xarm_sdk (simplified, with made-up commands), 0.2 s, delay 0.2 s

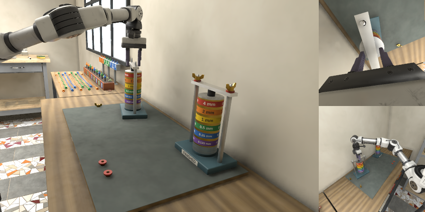R 806 176 1123, 0 0 -100, -100 -3 0, 42. Base. Camera 698 -916 1264, 21 93 -30, 98 -20 5
arm.set_servo_cartesian([806.2, 175.9, 1122.6, -179.7, 0.0, -88.5])
arm.set_gripper_position(326)
base.move(0.0, 0.0, 0.0)

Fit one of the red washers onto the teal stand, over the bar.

arm.set_servo_cartesian([806.8, 160.1, 1145.9, -179.7, 0.1, -88.5])
